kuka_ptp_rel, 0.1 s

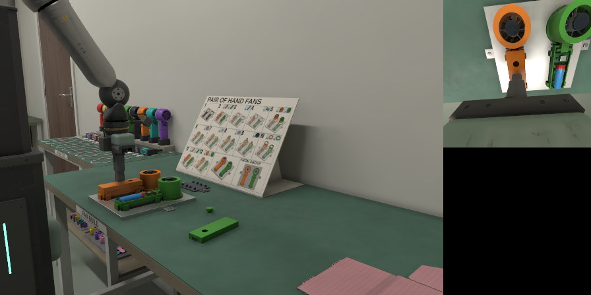R joints 55 8 -36 141 9 32 -8, 43 -305 61, 0 0 -100, -100 0 0, 0. Torso joints 426. Base. Camera -834 82 304, 75 -64 -18, -65 -76 -1

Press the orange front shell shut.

PTP_REL {A1 0.24, A2 0.45, A3 0.19, A4 0.11, A5 0.57, A6 -0.45, A7 -0.54}
GRIP(0.3)
